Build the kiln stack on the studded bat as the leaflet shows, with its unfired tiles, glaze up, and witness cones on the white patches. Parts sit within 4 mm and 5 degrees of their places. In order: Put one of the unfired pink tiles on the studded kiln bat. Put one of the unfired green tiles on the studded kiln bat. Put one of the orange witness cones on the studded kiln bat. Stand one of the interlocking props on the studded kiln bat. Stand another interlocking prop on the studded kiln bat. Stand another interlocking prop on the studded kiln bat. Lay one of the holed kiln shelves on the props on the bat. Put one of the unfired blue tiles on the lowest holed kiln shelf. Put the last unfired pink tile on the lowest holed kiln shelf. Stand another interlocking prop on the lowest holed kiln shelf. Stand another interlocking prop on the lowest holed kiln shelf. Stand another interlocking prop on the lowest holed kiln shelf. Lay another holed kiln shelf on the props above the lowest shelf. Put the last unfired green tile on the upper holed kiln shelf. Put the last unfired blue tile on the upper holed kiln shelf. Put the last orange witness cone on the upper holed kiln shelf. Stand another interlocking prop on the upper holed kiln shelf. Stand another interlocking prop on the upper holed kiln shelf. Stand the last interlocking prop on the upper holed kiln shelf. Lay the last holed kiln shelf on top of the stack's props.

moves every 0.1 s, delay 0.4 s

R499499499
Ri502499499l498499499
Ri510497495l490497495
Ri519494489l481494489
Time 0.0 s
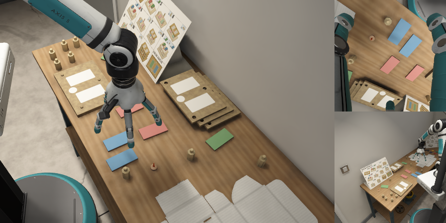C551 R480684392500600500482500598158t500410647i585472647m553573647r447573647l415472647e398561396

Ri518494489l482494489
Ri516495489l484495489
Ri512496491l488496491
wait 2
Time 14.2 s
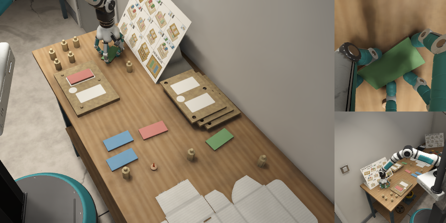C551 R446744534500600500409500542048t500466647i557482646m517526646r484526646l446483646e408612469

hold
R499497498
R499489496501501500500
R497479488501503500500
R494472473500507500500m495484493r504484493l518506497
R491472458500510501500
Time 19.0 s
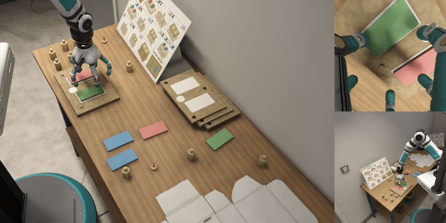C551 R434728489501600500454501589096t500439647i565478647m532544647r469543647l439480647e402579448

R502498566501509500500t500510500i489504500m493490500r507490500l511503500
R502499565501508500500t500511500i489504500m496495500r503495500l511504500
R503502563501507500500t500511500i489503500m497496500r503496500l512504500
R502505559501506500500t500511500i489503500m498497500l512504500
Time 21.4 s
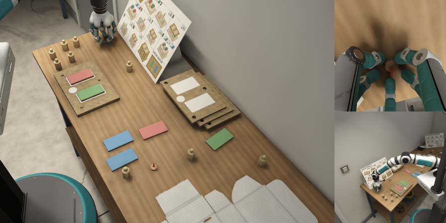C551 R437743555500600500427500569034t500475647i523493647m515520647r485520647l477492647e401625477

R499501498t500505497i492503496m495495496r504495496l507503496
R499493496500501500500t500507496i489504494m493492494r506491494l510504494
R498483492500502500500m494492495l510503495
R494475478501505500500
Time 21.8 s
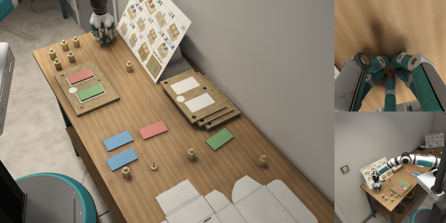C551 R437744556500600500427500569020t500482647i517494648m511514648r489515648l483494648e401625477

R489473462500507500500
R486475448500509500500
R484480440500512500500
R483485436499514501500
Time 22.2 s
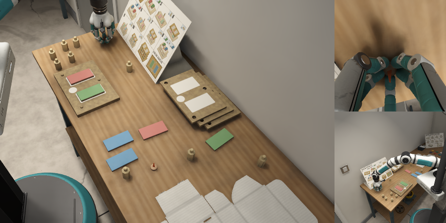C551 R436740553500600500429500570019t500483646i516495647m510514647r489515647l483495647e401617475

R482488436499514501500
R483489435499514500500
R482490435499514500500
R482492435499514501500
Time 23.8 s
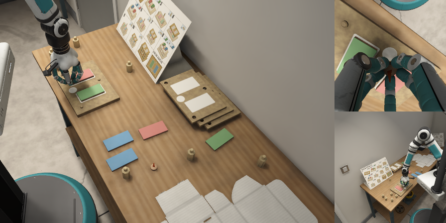C551 R415728473500600500477500597019t500483646i516495647m510514647r489514647l483494647e394571441

hold
hold
R500509499
R501520499
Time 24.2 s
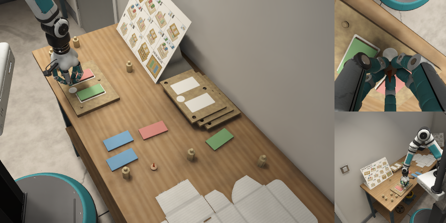C551 R415728473500600500477500597019t500483646i516495647m511514647r490515647l484495647e394571441

R501524499
R500521499501500500500t500504498i493503496m495494496r505494496l507502496
R500514499t500501499i498501499m498498499r502498499l503501499
R500508499t500499500i501500500m500501500r500501500l499500500
R499503499
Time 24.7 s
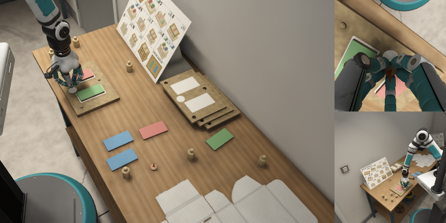C551 R416734473500600500477500597019t500483646i516495647m511514647r490515647l484495647e398576446

Rt500499500i501500500m501501500r499501500l499500500
Rt500499500r499501500l499500500
Rt500497500i504499500m502503500r498503500l496499500
Rt500496500i505498500m503504500r497505500l495498500
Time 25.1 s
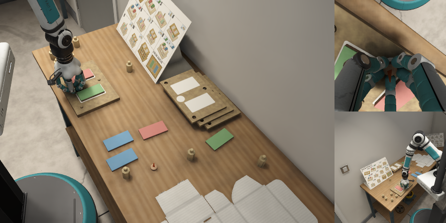C551 R416739473500600500477500597021t500482646i517494647m511515647r489515647l483495647e400579449

Rt500496500i506498500m504505500r497505500l494498500
Ri505498501r497505501
Rt500497501i504499501l496499501
R500498498t500497501m502502501
R499489498t500497501i504499501m502503501r498502501l496499501
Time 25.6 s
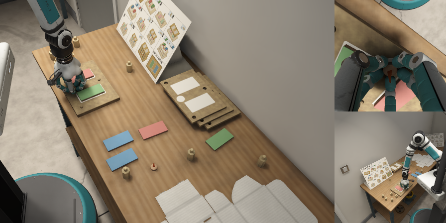C551 R416740473500600501477499597026t500480646i519494646m513517646r488518646l480494646e400579449

R498481502500501500500t500496500i504499500m501502500r498502500l497499500
R496477514500504500500t500495500i505499500m502503500r498502500l497499500
R494478528500507500500i503499500m501502500l498499500
R490480544500512500500
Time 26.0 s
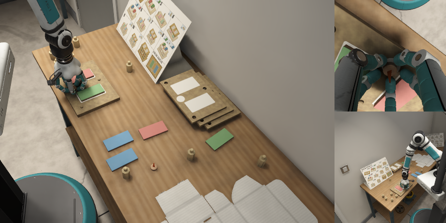C551 R416739473500600500477500597034t500477646i523492647m515520647r485521647l476492647e399578447

R488482554500516500500
R487483560500518500500
R486486560500519501500
R486491557500517501500
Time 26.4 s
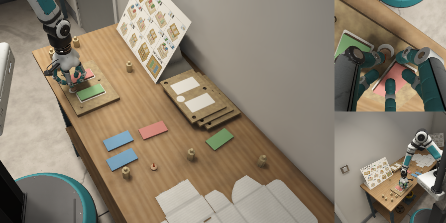C551 R414730481500600500485500599041t500472647i527491647m517523647r484523647l473491647e393574446

R489497550500514500500
R492504535501510500500
R495509519501506500500
R498506507
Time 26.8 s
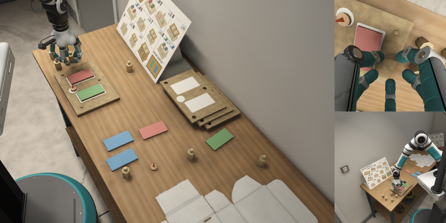C551 R408724507500600500511500599041t500471647i527491647m517523647r483523647l473491647e387578454

hold
hold
hold
R502492491500497500500
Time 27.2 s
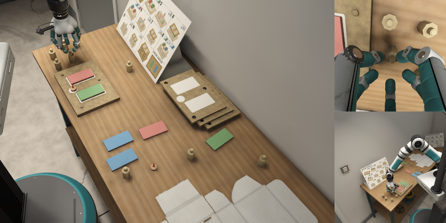C551 R405726520500600499524501597041t500471647i527491647m517523647r483523647l473491647e386583460

R504485480500494500500
R508486463500490500500
R511493448500486500500
R514501440500482500500
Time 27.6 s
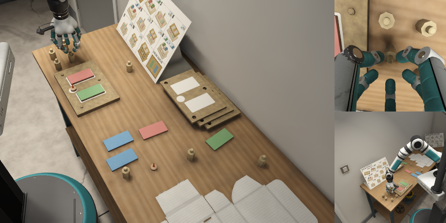C551 R406726520500600500523500597041t500471647i527491647m517523647r483523647l473491647e386582459

R514505438500480500500
R513508440500481500500
R512508444500484500500
R510506456500488500500
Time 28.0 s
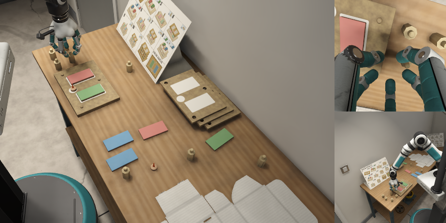C551 R410722503500600500506500600041t500471647i527491647m517523647r483523647l473491647e388574449

R506504470500493499500
R502502484
R500500494499499500500
hold
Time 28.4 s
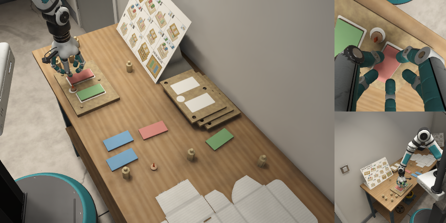C551 R415725479499600501481499598041t500471647i527491647m517523647r483523647l473491647e393570441

hold
R500512499t500502500i498501500m499498500r501498500l502501500
R500524499500500499500t500501499i498501499m499499499r501498499l502501499
R499528500t500504498i494502497m496495497r504494497l507502497
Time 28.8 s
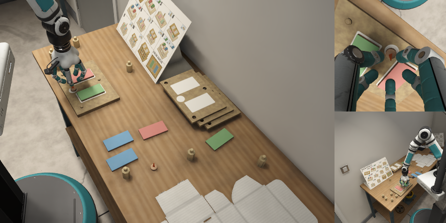C551 R417726473500600500476500597041t500471647i527491647m517523647r483523647l473491647e394570439

R499523500t500501500i499500500m499499500r501499500l501500500
R499517499t500504501i497501501m498497501r502497501l503501501
R499510498500501500500t500506501i495502501m497496501r503496501l505502501
R500504499t500510500i491503500m494492500r506492500l509503500
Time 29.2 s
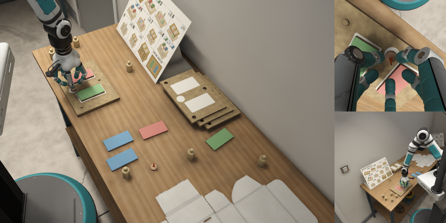C551 R417733473500600500476500597038t500473646i526492646m516522646r484522646l474492646e398575445

R500501500t500510500i490503500m494492500r503496500l510503500
Rt500505500i495501500m497496500r503496500l505501500
R499501498t500501499i499500499m499499499r501498499l501500499
Rt500504497i495502496m496495496r505494496l506502496
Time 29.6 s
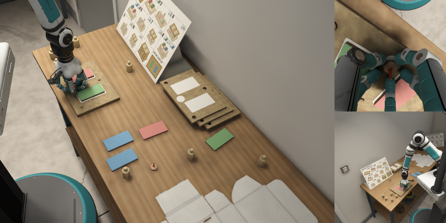C551 R417739474500600500477500597028t500478647i521493647m513518646r487518647l479493647e400579449

R499501498i494502496
R498499497r504495497
R497499497
R497500497
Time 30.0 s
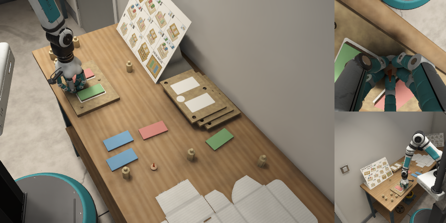C551 R417739474500600500477500597020t500482647i517494647m511515647r489515647l483495647e400579449

hold
R499501498t500503499i496501498m498496498r503496498l504501498
Rt500501499i499500499m499499499r501499499l501500499
Rt500499500i501500500m500501500r500501500l499500500
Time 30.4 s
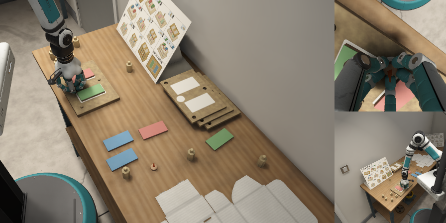C551 R416740473500600500477500597019t500483646i517495646m510514646r490514646l483495646e400579449

R499502498m500501500r499501500
Rt500499500i501500500m501501500l499500500
Rt500498500m501501500r499501500l498499500
Rt500496500i504499500m502503500r498503500l496499500
Rt500493501i506498501m504505501r496505501l494498501
Rt500492501i507497501m504506501r496506501l493498501
Ri507497501m504506501r496506501l493497501
